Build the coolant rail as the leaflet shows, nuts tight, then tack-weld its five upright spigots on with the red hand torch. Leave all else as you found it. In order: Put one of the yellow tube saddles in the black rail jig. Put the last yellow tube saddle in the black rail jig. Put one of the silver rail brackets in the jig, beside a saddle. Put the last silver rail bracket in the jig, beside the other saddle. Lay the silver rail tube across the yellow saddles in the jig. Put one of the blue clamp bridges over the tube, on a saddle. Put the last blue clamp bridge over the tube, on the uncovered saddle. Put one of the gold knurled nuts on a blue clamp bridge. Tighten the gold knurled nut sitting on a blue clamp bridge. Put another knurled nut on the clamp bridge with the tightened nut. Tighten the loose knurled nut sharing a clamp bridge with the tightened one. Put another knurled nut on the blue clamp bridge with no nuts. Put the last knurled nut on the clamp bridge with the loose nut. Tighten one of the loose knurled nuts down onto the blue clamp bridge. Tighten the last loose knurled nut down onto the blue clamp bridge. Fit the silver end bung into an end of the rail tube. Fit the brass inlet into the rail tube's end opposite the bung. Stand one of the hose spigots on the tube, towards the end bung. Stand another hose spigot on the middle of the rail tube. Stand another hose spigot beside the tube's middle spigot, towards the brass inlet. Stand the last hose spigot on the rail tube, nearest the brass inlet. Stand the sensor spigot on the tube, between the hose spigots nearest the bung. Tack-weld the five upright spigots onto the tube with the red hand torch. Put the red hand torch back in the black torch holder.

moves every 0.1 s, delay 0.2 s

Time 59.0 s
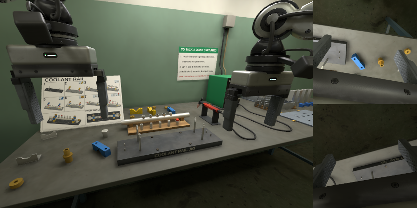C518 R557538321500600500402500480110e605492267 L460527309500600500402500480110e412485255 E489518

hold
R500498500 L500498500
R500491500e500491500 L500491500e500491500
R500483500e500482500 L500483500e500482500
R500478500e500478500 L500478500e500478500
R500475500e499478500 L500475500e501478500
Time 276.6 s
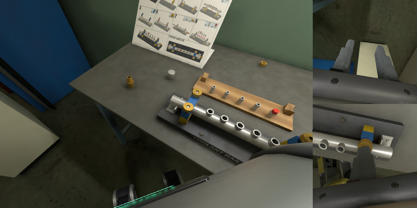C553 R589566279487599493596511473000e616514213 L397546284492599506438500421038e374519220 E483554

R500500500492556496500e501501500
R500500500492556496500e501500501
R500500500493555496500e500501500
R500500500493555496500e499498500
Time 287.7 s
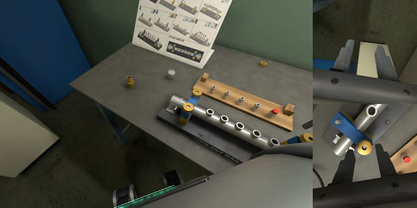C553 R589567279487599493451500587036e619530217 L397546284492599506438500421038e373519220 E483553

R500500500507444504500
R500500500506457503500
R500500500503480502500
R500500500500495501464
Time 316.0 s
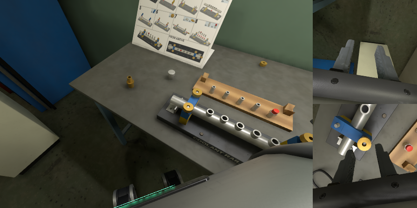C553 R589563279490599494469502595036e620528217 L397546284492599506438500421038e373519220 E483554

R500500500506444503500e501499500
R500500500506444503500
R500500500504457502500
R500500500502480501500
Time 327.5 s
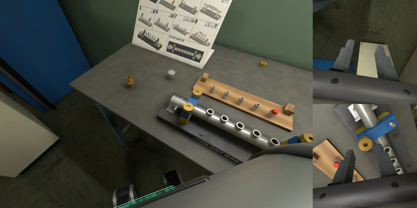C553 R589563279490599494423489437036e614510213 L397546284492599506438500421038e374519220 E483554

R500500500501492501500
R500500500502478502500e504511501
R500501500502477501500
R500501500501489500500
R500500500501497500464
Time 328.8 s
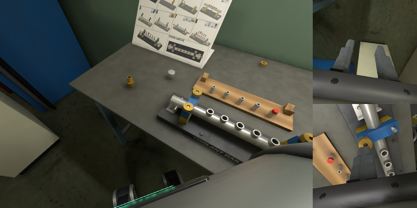C553 R589563279490599494430489429000e615511213 L397546284492599506438500421038e373519220 E483554

hold
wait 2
R500500500500500500538
hold
hold
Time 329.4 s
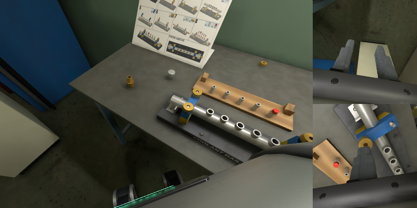C553 R589563279490599494423489437000e614510213 L397546284492599506438500421038e374519220 E483554

hold
hold
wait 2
R499493499
R499486499501500499500
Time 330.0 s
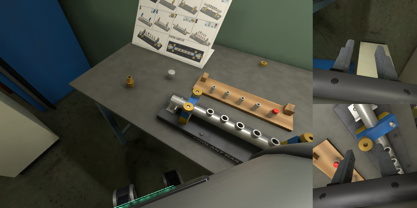C553 R589563279490599494423489437038e614510213 L397546284492599506438500421038e374519220 E483554

R500492500
R500500501500500499500
hold
hold
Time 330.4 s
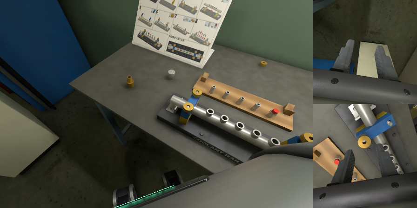C553 R589560279491599495423490437038e614509212 L397546284492599506438500421038e374519220 E483554

hold
R501501500
R501502500
hold
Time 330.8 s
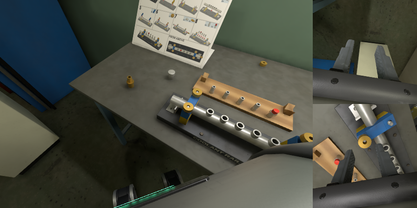C553 R589560279492600495423490437038e614509213 L397546284492599506438500421038e374519220 E483554

hold
hold
R500500500500500500497
R500500500500500500497
R500500500501487501500
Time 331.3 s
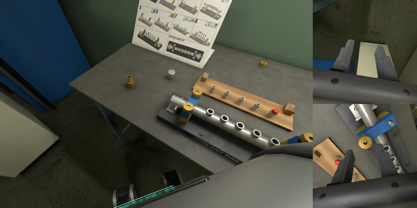C553 R589561279491600495423490437038e614509212 L397546284492599506438500421038e374519220 E483554

R500500500503464502500e508519504
R500500500505449502500
R500501501505445502500e509523506
R500501500504444502500
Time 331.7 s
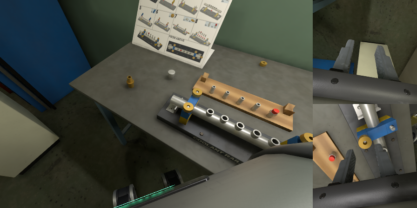C553 R589561279491599495442491419035e616513213 L397546284492599506438500421038e374519220 E483554

R500500500505444503500e506522508
R500500500505444503500
R500500500505444503500
R500500500505445502500e502509504
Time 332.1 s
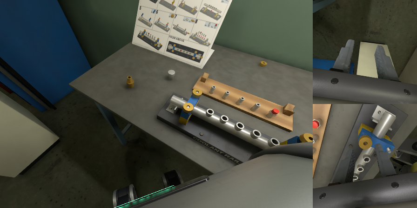C553 R589561279491600495523497403035e619523216 L397546284492599506438500421038e373519220 E483554

R500500500505445502500e500500501
R500500500505444503500e500500500
R500500500505444503500e499498498
R500500500505444502500e500498498
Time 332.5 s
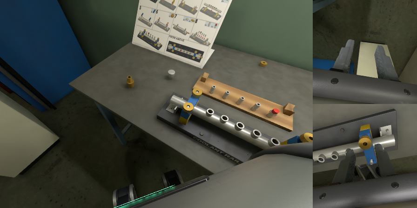C553 R589561279492600496583505444035e620527218 L397546284492599506438500421038e373519220 E483554

R500500500505444502500e500500501
R500500500505444503500e500501499
R500500500504445503500e501502501
R500500500505445503500e500500500
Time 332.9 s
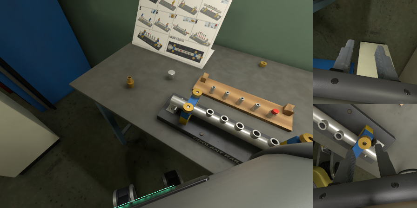C553 R589561279492600496592509538035e620527218 L397546284492599506438500421038e374519220 E483554

R500500500505444503500e500501500
R500500500505444502500e500500500
R500500500505444502500e500499499
R500500500505444503500e500502501
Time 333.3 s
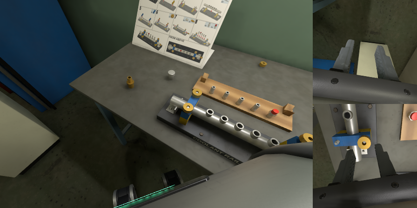C553 R589561279491599495532507595035e620528218 L397547284492599506438500421038e373519220 E483554

R500500500505444503500e500501500
R500500500505444502500e500500501
R500500500505445502500e499499501
R500500500504445503500e501500500
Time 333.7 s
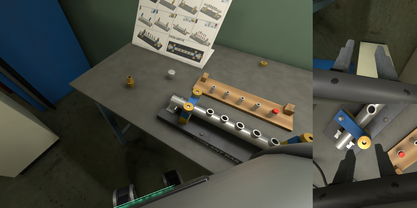C553 R589561279491600496448499586035e620528218 L397546284492599506438500421038e373519220 E483554

R501500500504444503500e501501502
R500500500504457502500
R500500500502480501500
R500500500500495500465
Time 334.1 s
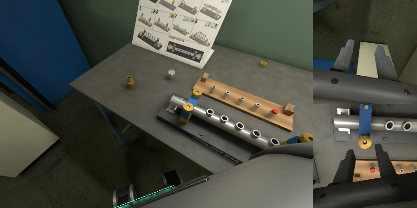C553 R589561279491599495402492517035e620528218 L397546284492599506438500421038e373519220 E483554

hold
hold
hold
R500500500499513499500
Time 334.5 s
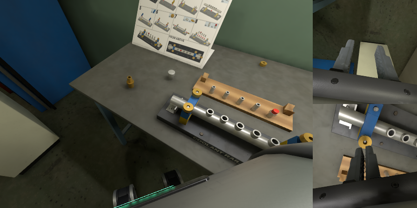C553 R589561279491599495400491499000e620529219 L397546284492599506438500421038e374519220 E483554

R500500500497536498500
R500500500496551498500
R500500500496555498500
R500500500495555497500
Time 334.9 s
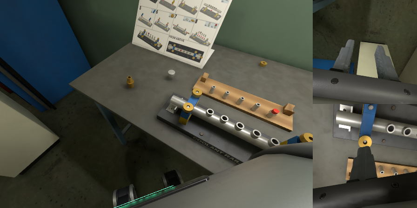C553 R589561279492600495403493525000e620526218 L397546284492599506438500421038e373519220 E483554

R500500500495555497500
R500500500496556497500e495488495
R500500500496556498500e496493497
R500500500495556498500e499498499
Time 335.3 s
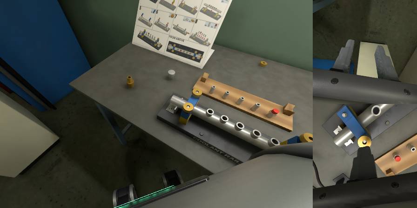C553 R589561279492600495455501589000e617516214 L397546284492599506438500421038e374519220 E483554

R500500500495556497500e501502500
R500500500495555497500e501502500
R500500500495555497500e501501500
R500500500495556497500e500499499
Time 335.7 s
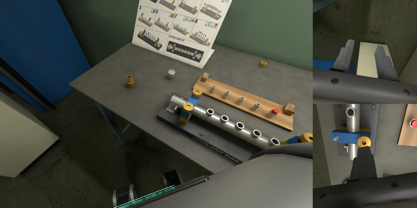C553 R589561279492600495538508592000e616515214 L397546284492599506438500421038e374519220 E483554

R500500500496556497500e499500499
R500500500496556497500e500502500
R500500500495556498500e499498499
R500500500495556498500e499498500
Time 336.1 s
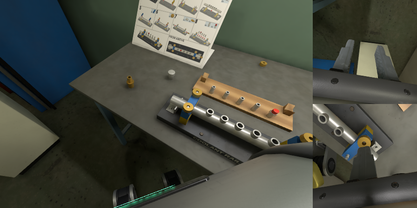C553 R589561279492600495595509531000e616515214 L397546284492599506438500421038e374519220 E483554

R500500500495556497500e501502501
R500500500495555497500e500499500
R500500500495555497500e500499500
R499500500495556497500e501501500
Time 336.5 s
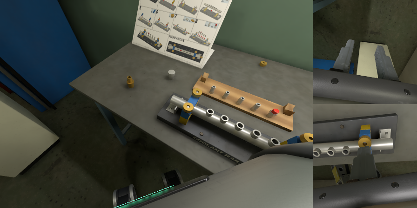C553 R589561279491600495585505448000e616515214 L397546284492599506438500421038e374519220 E483554

R500500500495556497500e500499500
R500500500495556497500e501502500
R500500500495556497500e501502500
R500500500495555498500e499497499
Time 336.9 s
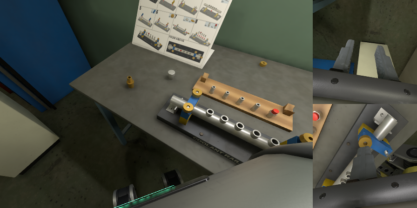C553 R589561279492600495527498404000e616514214 L397546284492599506438500421038e373519220 E483554

R500500500495555498500e495487497
R500500500496543498500
R500500500499521499500
R500500501500505499500
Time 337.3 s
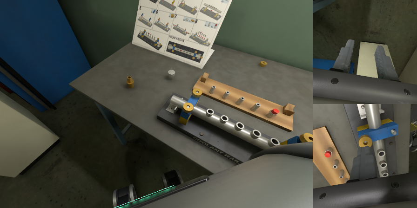C553 R589561279491599495436490423000e615512213 L397546284492599506438500421038e373519220 E483554

R500500500
hold
R500500500500500500536
R500500500
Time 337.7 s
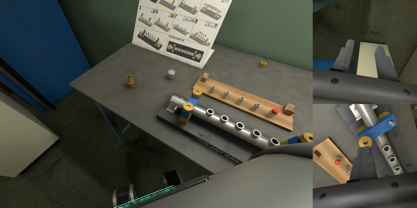C553 R589561279492600495423491437000e614509213 L397546284492599506438500421038e373519220 E483554

hold
hold
R500500500501487501500
R500500500503464502500e508520503
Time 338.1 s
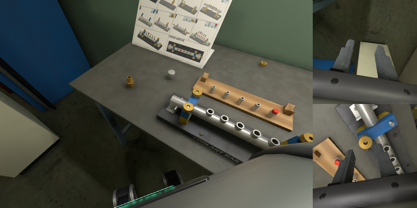C553 R589561279492600495423491437036e614509213 L397546284492599506438500421038e373519220 E483554

R500500500505449503500
R500501500505445503500
R500501500505444502500e507522508
R500500501505444502500
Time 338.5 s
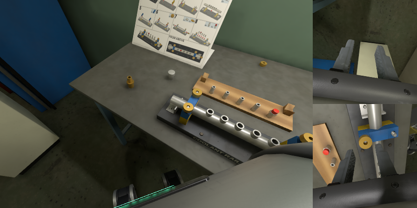C553 R589561279491600496461492408036e616516214 L397546284492599506438500421038e373519220 E483554

R500500500505444503500e506523508
R500500500504444503500
R500500500505445502500e503508504
R500500500505445502500e499496499
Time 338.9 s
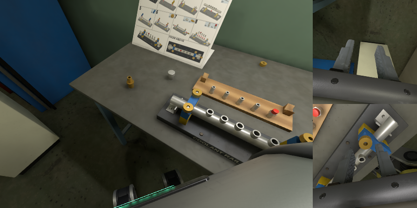C553 R589561279491599496544500410036e619526217 L397546284492599506438500421038e374519220 E483554

R500500499505444503500
R500500500505444503500e501501500
R501500501505445503500e499496497
R500500500505445502500e499496499
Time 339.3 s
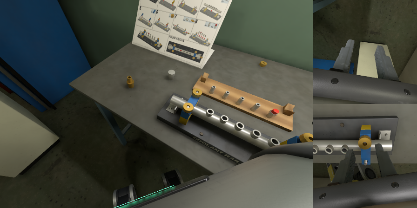C553 R589561279491599495596507475036e620528218 L397546284492599506438500421038e374519220 E483554

R500500500505444502500e500499499
R500500500505444503500e500501500
R500500500505444503500e500501500
R500500500505444503500e499499500
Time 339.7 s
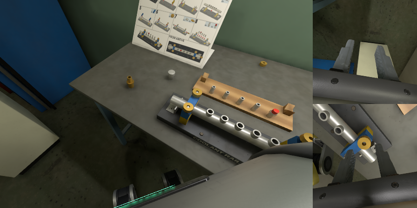C553 R589561279492600495582509557036e620527218 L397546284492599506438500421038e374519220 E483554

R500500500505444503500e500500500
R500500500505444503500e500501499
R500500500505444502500e501502501
R500500500505445502500e500500499
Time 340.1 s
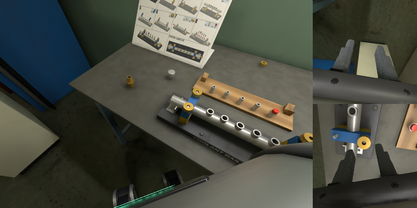C553 R589561279491599495510505599036e620527218 L397546284492599506438500421038e374519220 E483554

R500500500505445503500e500500501
R500500500504444503500e501500501
R500500500505444502500e501502502
R500500500505444502500e500501501
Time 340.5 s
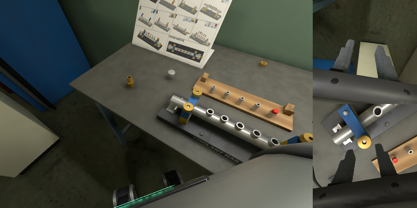C553 R589561279491600496432497573036e620528218 L397546284492599506438500421038e374519220 E483554

R500500500504457502500
R500500500501480501500
R500500500500495500464
R500500500500500500500
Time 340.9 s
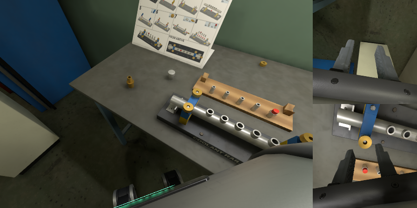C553 R589561279491600495400491503036e620529218 L397546284492599506438500421038e374519220 E483554

hold
hold
R500500500499513499500
R500500500497536498500
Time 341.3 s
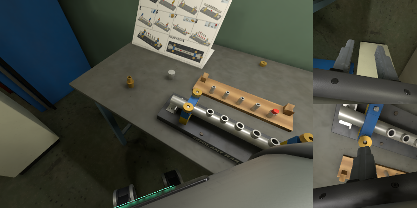C553 R589561279491600495400491499000e620529219 L397546284492599506438500421038e374519220 E483554

R500500500496551498500
R500500500495555498500
R500500500495555498500
R500500500495556497500
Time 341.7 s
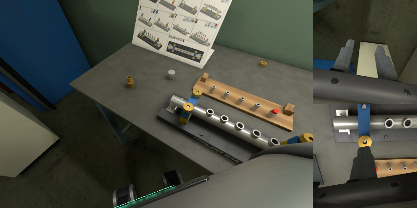C553 R589561279491600495410494544000e619524216 L397546284492599506438500421038e374519220 E483554

R500500500495556497500e495485496
R500500500496555497500e497494498
R500500500496556497500e499500499
R500500500495556498500e500501500
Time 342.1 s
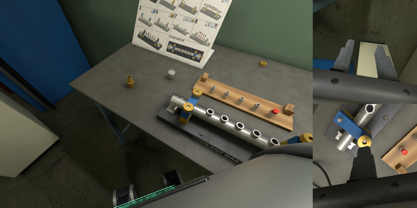C553 R589561279492599495475503597000e616515214 L397546284492599506438500421038e374519220 E483554

R500500500495555498500e500501500
R500500500495555497500e501502501
R500500500495556497500e500500500
R500500500495556497500e500499499
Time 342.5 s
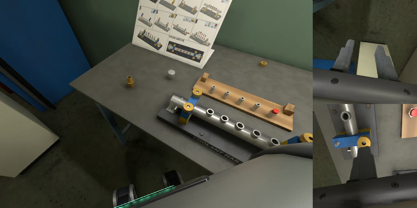C553 R589561279491599495547509588000e616514214 L397546284492599506438500421038e374519220 E483554

R500500500495556497500e501502500
R500500500495556497500e500499499
R500500500495556497500e500499499
R500500500495556497500e501502500
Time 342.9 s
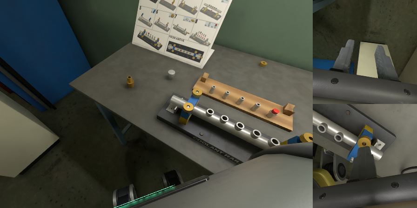C553 R589561279491600495599509510000e616515214 L397546284492599506438500421038e374519220 E483554

R500500500495555497500e500499499
R500500500495555497500e500499499
R500500500495556497500e501502500
R500500500495556497500e500499499
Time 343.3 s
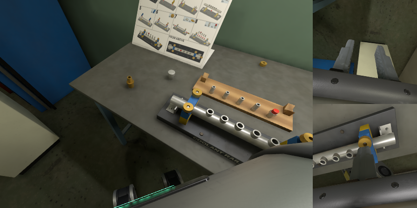C553 R589561279491600495573503431000e616514214 L397546284492599506438500421038e373519220 E483554

R500500500495556497500e501502500
R499500500495556497500e501501500
R500500500496555498500e498498499
R500500500495555497500e496488497
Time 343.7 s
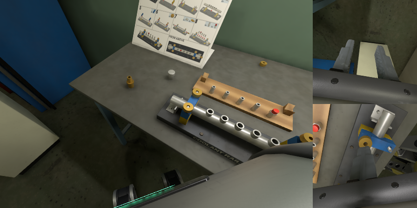C553 R589561279492600495506495400000e616515214 L397546284492599506438500421038e373519220 E483554

R500500500496543498500
R500500500498520499500
R500499500500505500500
hold
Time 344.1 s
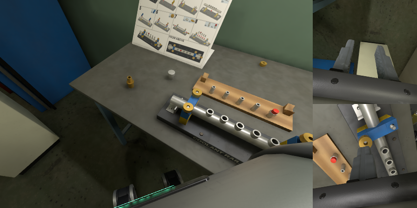C553 R589561279491600495427490433000e615511213 L397546284492599506438500421038e374519220 E483554

hold
R500500500500500500536
hold
hold
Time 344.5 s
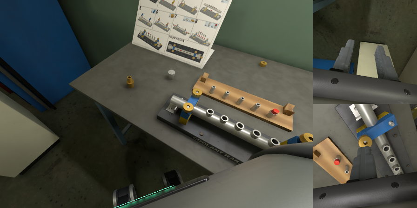C553 R589561279491600495424490436000e614510213 L397546284492599506438500421038e374519220 E483554

hold
hold
hold
R500501500501487500500
R500501500503464502500e507518504
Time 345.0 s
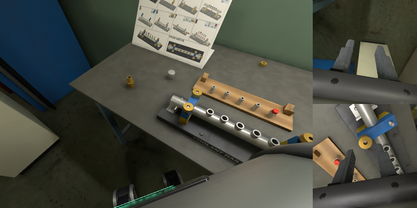C553 R589561279491600495424490436036e614510212 L397546284492599506438500421038e373519220 E483554

R500500500504449503500
R500500501505445503500e509525507
R500501500505444502500
R501501500505444502500
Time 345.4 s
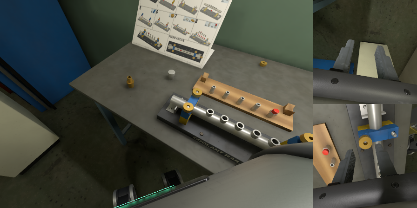C553 R589561279491599495461492408036e616516214 L397546284492599506438500421038e373519220 E483554

R500500500505445503500e505520508
R500500500505445503500
R500500500505444502500e502508504
R500500500505444502500e500498500
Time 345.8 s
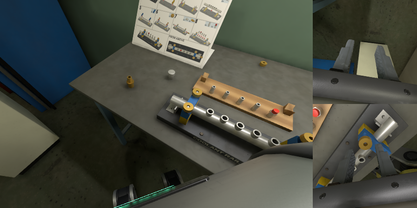C553 R589561279491600495534498406036e619525217 L397546284492599506438500421038e374519220 E483554

R500500500505444503500
R500500500505444503500e501500500
R500500500505445503500e500497500
R500500499505445502500e500499500
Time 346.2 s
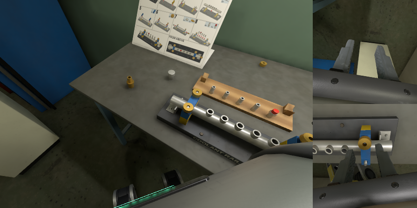C553 R589561279491599495597507475036e620529218 L397546284492599506438500421038e374519220 E483554

R500500500505444502500e500500499
R500500500505444503500e500500500
R500500500505444503500e499499499
R500500500505445503500e500501501
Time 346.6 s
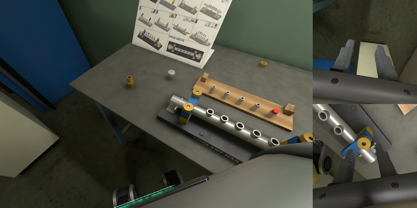C553 R589561279492600495587510548036e620528218 L397546284492599506438500421038e374519220 E483554

R500500500505445503500e499498500
R500500500505444503500e500499500
R500500500505444502500e500500501
R500500500505444502500e500499501
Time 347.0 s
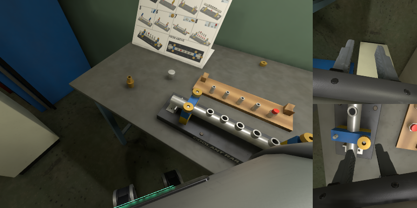C553 R589561279491599495510506599036e620528218 L397546284492599506438500421038e373519220 E483554

R500500500505444503500e501501501
R500500500505444503500e499498500
R500500500505445502500
R500500500505445502500
